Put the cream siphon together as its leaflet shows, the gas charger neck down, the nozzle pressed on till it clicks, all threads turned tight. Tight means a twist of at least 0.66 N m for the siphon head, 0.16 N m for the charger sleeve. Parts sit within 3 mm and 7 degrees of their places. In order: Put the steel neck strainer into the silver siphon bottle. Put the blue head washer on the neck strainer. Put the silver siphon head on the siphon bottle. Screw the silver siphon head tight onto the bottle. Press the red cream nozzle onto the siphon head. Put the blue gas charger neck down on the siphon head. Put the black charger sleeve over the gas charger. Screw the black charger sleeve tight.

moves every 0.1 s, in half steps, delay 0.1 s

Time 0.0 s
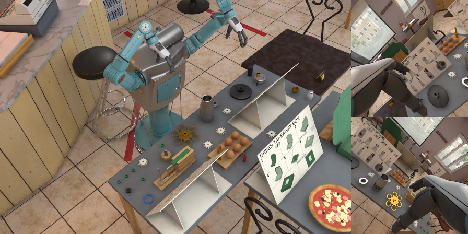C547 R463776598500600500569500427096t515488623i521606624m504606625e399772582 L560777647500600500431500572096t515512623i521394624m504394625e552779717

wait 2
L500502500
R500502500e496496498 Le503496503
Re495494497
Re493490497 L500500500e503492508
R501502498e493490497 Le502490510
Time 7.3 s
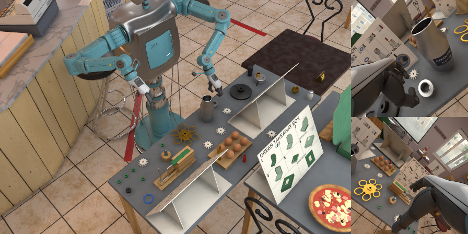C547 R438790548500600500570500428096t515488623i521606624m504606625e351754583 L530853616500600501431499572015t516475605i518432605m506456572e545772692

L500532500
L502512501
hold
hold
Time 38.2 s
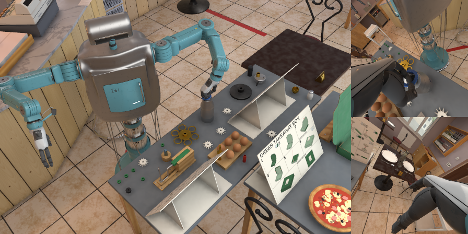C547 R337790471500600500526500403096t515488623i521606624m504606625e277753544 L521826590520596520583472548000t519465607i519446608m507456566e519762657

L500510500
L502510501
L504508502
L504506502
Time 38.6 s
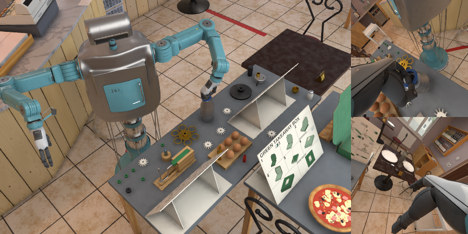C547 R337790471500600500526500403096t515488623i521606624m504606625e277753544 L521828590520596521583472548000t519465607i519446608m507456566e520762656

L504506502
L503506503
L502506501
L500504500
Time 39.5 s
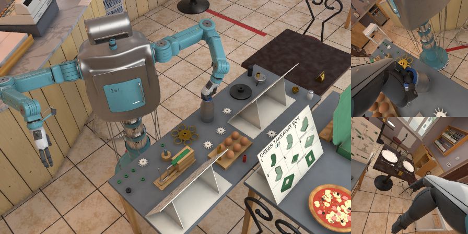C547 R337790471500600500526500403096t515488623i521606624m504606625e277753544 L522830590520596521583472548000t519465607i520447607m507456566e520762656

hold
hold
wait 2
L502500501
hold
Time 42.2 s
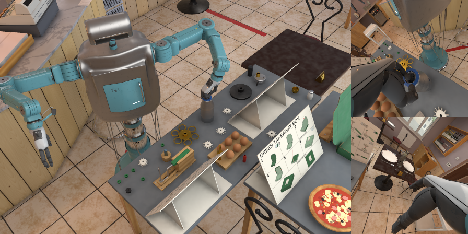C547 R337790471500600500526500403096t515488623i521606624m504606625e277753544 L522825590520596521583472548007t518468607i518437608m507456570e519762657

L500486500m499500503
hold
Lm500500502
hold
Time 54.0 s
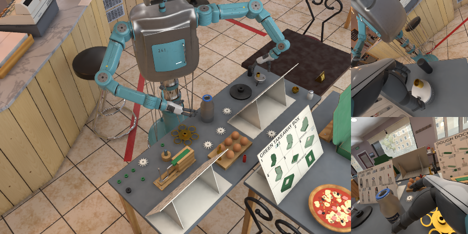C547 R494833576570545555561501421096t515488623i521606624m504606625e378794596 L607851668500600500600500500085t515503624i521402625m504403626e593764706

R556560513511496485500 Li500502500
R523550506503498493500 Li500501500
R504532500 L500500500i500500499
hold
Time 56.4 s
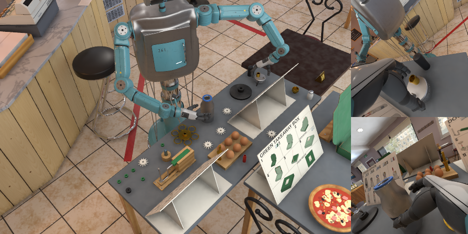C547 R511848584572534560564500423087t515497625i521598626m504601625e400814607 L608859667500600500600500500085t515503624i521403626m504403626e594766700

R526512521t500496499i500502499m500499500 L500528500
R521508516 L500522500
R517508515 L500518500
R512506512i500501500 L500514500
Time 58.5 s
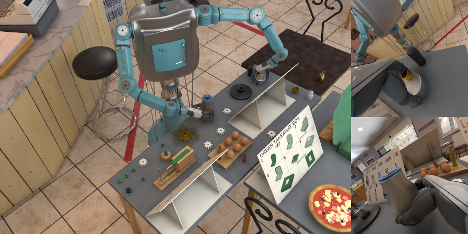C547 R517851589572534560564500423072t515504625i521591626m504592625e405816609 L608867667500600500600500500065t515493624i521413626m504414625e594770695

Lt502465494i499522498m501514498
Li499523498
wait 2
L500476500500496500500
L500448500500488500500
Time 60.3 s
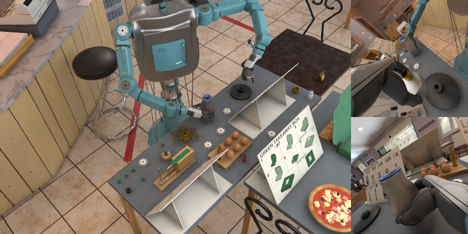C547 R517851589572534560564500423072t515504625i521591626m504591625e405817609 L579830634501600501559499581063t516492625i521413626m504414625e589759718

L418470429497454501500
L416472433499456502500
L411472435499454502500
L408470433499450502500
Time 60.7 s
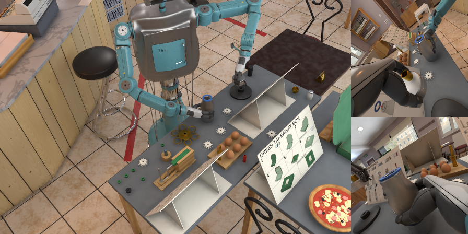C547 R517851589572534560564500423072t515504625i521591626m504591625e405816609 L562824619500600501530499595063t515492625i521413626m504414625e592760709

L403468433497448501500
L401468432497448501500e492524340
L399468433497448501500e472518322
L398470435500448500500e448514313
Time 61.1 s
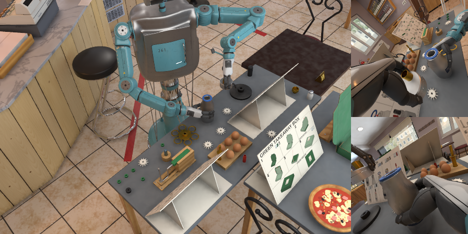C547 R517851589572535560564500423072t515504625i521591626m504591625e405816610 L543818606500600500495500600063t515492625i521413626m504414625e594766682

L401474437500450500500e424510322
L406480441500452500500e409506344
L428496456500464500500
L456516475500478500500
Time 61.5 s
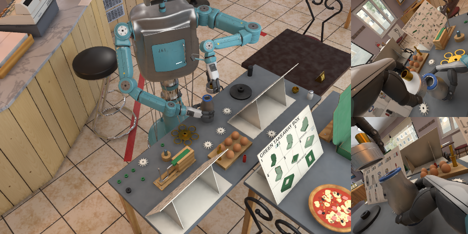C547 R517851589572534560564500423072t515504625i521591626m504591625e405817609 L522813593500600500461500592063t515492625i521413626m504414625e580768646

L483524490
hold
L500504500
hold
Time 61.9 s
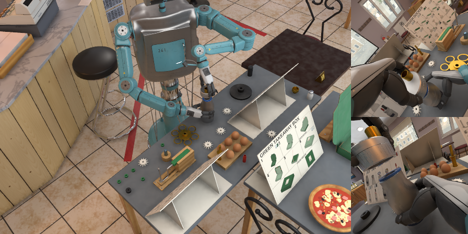C547 R517851589572534560564500423072t515504625i521591626m504591625e405817609 L517816589500600500452500588063t515492625i521413626m504414625e573770638

hold
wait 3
L500500500
L501504498500498500500
L501506498
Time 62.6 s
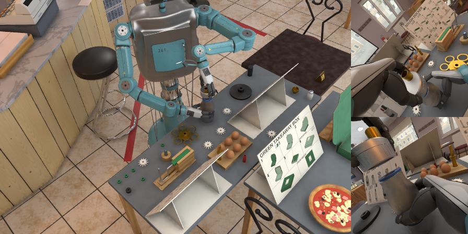C547 R517851589572534560564500423072t515504625i521591626m504591625e405817609 L517816589500600500452500588063t515492625i521413626m504414625e573770638

L501508498
L501510498
L503512499
L503510499501498498500
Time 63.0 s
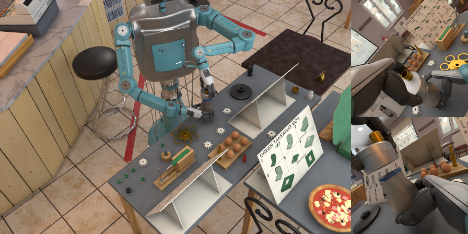C547 R517851589572534560564500423072t515504625i521591626m504591625e405817609 L517818589500600500451500587063t515492625i521413626m504414625e573771638

L503510499
L501510498
L500510500
L500510500
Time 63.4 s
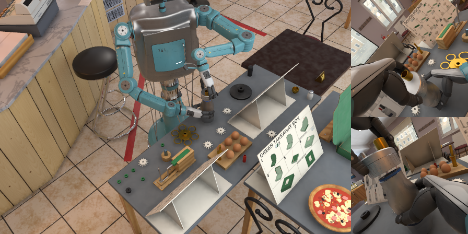C547 R517851589572534560564500423072t515504625i521591626m504591625e405817609 L517820588500600501450500587063t515492625i521413626m504414625e573773638

L500510500
L500510500
L500508500
L500506500
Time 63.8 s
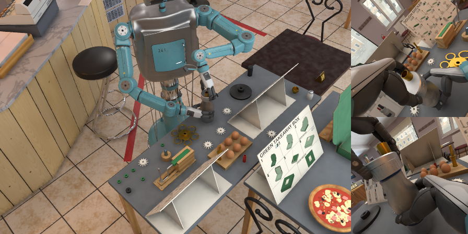C547 R517851589572534560564500423072t515504625i521591626m504591625e405817609 L517823588500600500450500587063t515492625i521413626m504414625e572774639

L500504500
L499504502
L499504502
L499504502
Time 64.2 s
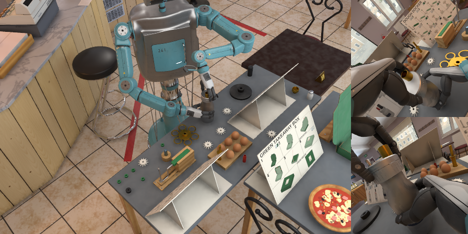C547 R517851589572534560564500423072t515504625i521591626m504591625e405817609 L517824589500600500450500587063t515492625i521413626m504414625e572775639

L499504502
L499506502
L500498500
hold
hold
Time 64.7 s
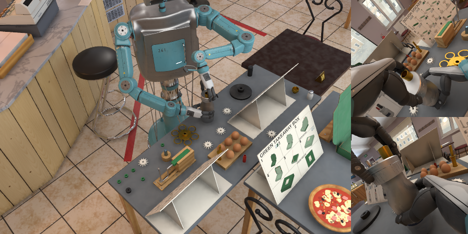C547 R517851589572534560564500423072t515504625i521591626m504591625e405817609 L517824589500600501450500587063t515492625i521413626m504414625e572775639

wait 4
L499500502497500501500
hold
hold
hold
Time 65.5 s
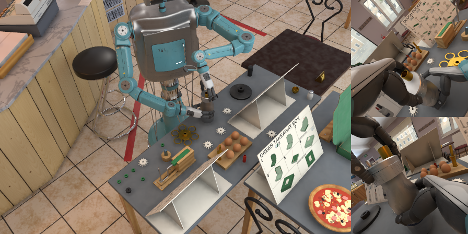C547 R517851589572534560564500423072t515504625i521591626m504591625e405817609 L517824589500600499450500587063t515492625i521413626m504414625e573775639

L500502500
L500504500
L500504500
L500504500
L500504500
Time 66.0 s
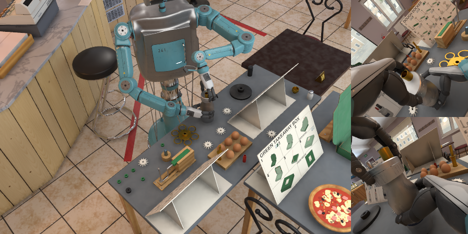C547 R517851589572534560564500423072t515504625i521591626m504591625e405817609 L517825589500600499450501587063t515492625i521413626m504414625e573776639

L500504500
L500504500
L500504500
L500504500
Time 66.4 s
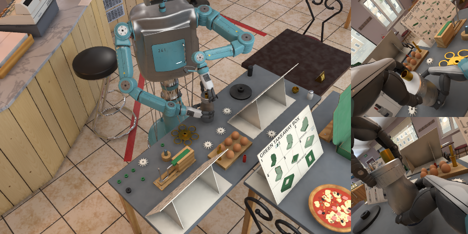C547 R517851589572534560564500423072t515504625i521591626m504591625e405817609 L517826589500600499451501587063t515492625i521414626m504414625e573776639

hold
L500498500
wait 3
L500500500
hold
L500500500500508500500t501470495i499519498m501512499
L500500500500528500500t500474497i499516499m501510499
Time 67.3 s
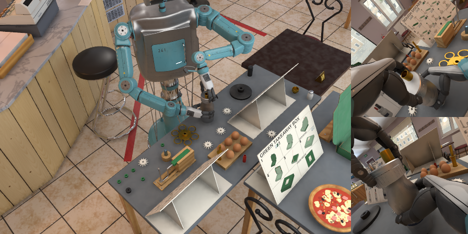C547 R517851589572534560564500423072t515504625i521591626m504591625e405817609 L517826589500600499451500587063t515492625i521414626m504414625e572776639

L500500500500554500500t500477497i499515499m501509499
L501502503500584500500t500479498i499514499
L501502503500602500500t500480498i499513499m501508499e554472569
L501502503500606500500t500481498i499512499
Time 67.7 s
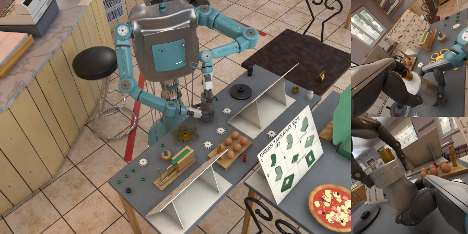C547 R517851589572534560564500423072t515504625i521591626m504591625e405817609 L517826589500600500494500600064t515492625i521413626m504414626e579774647

Rt501533496 L501502503500604500500t500482498i499511499e529464542
L501502503500594500500
L502502501502586501500m501507499
L503502499502582501500t499483499i500511500
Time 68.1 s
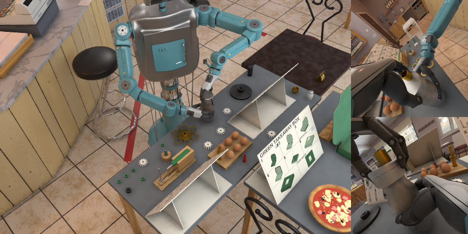C547 R517851589572534560564500423072t515504625i521591626m504591625e405816610 L517826589501600499560500580064t515492624i521413625m504414626e586767656

L503502499500582500500
L502502501500582500500e483500470
L502502501500592500500
L501502498501602498500
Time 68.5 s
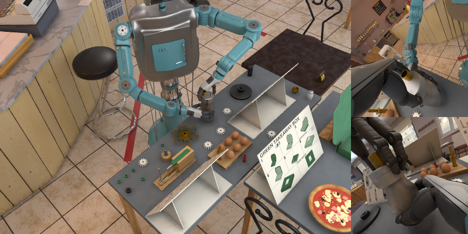C547 R517851589572534560564500423072t515504625i521591626m504591625e405816610 L518826589500600499594500534064t515492624i521413625m504413625e584766652

L501502498500610500500e445516428
L500502500500612500500
L500502500499612497500
L500502500499612497500e420498426
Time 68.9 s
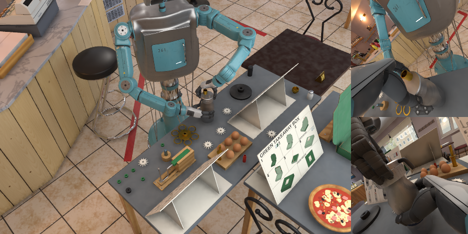C547 R517851589572534560564500423072t515504625i521591626m504591625e405817610 L518826589499600499591501459064t515492624i522413625m504414625e574769639

L501502498500612496500
L501502498500612496500
L499502497500612496500e423482451
L499502497500610496500e434462463
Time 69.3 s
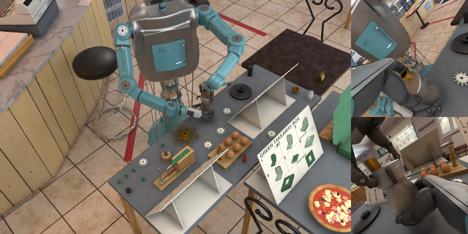C547 R517851589572534560564500423072t515504625i521591626m504591625e405817609 L518826589499600499545500411064t515492624i522413625m504414625e558769626

L499500497499594497500e449456472
L500500500499572497500
L500500500499542497500
L500500500499518497500t500483499
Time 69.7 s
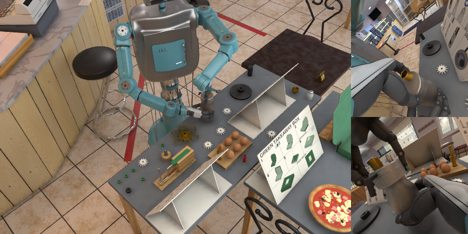C547 R517851589572534560564500423072t515504625i521591626m504591625e405817609 L518826589499600500477500403064t515492624i522413625m505414625e548762620

hold
hold
L500502500t500490500i499506500m500504500
L500502500500496500500t500498500i500501500m500501500
L500502500500492500500t500501500i500499500m500499500
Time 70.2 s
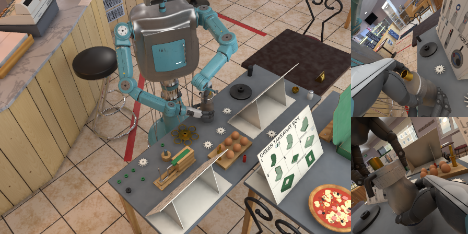C547 R517851589572534560564500423072t515504625i521591626m504591625e405817609 L518826589500600500474500404065t516493624i521413625m504414625e547762620

L501500498500488500500t500501500i500498500m500498500
L500486500498482499500t500502500i500498500m500498500
L500470500498470499500t500502500i500498500m500497500e515482507
L500468500500442500500t500506500i500494500m500494500e524482511
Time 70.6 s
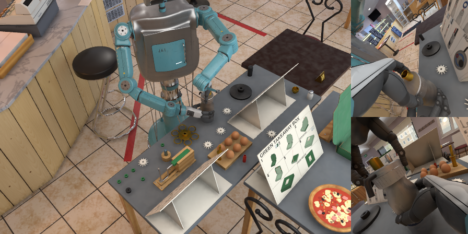C547 R517851589572534560564500423072t515504625i521591626m504591625e405817609 L518826589500600500480500402069t515495624i522411625m504412625e548762620

L503478499500414500500i499496500m500495500e540494518
L501490498500396500500m500497500e558502531
L500496500499388502500t500501500e576504546
L500498500499384502500
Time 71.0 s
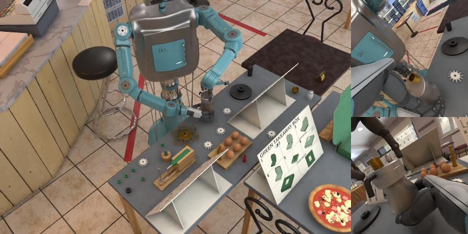C547 R517851589572534560564500423072t515504625i521591626m504591625e405817609 L518821589501600499536499407080t515500624i521406625m504406625e556760624

L502500501499382502500e586498566
L502500501499382502500
L500500500499384502500e576484579
L500500500499384502500
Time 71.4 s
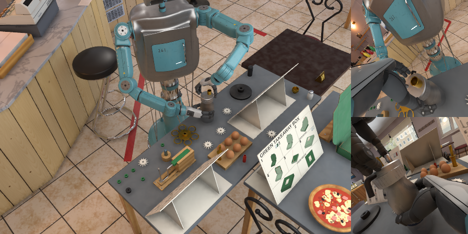C547 R517851589572534560564500423072t515504625i521591626m504591625e405817609 L518821589502600499593498464080t515501624i521406625m504406625e572760637

L500500500499388502500e550456569
L500500500497404503500
L499500502497424503500
L499500502499436502500
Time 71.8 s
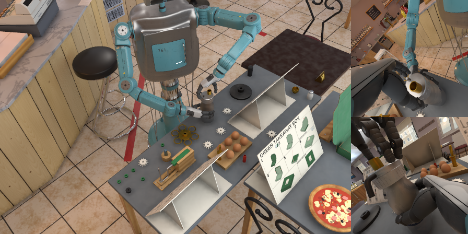C547 R517851589572534560564500423072t515504625i521591626m504591625e405816609 L518821588502600500592499540080t515501624i521406625m504406625e582752650

L499500502499438502500
L497500501500438500500e507494510
Re501500498 L497500501502436501500e510532507
L501500498499432502500e509546504
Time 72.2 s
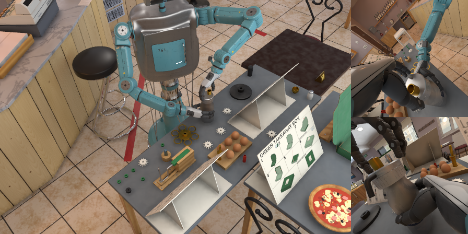C547 R517851589572534560564500423072t515504625i521591626m504591625e405816610 L518821589501600500566499575080t515501624i521406625m504406625e583747652

L501500498497422501500
L501498498498406499500
L499498497500394500500
L499500497497388501500e443508423
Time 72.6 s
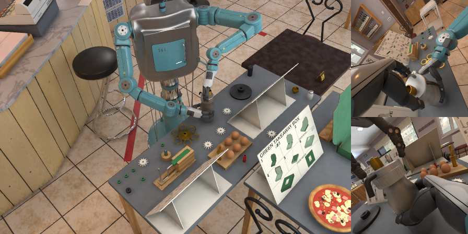C547 R517851589572535560564500423072t515504625i521591626m504591625e405816609 L518821589501600500516500599080t515501624i521406625m504406625e582754650

L498500499498384499500
L498500499498382499500
L498500499500382500500e412500424
L499502502503384499500e405460434
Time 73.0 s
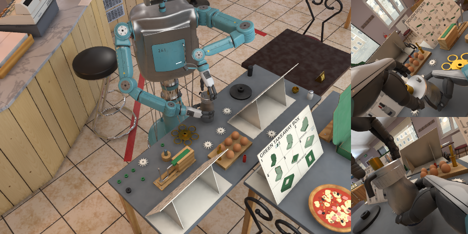C547 R517851589572534560564500423072t515504625i521591626m504591625e405817609 L518820588500600499448501585080t515501624i521406625m504406625e570757634

L499506502503386499500e404442445
L500514500501392498500e414452458
L501522498501410498500e432476471
L501526498500438500500e462504482
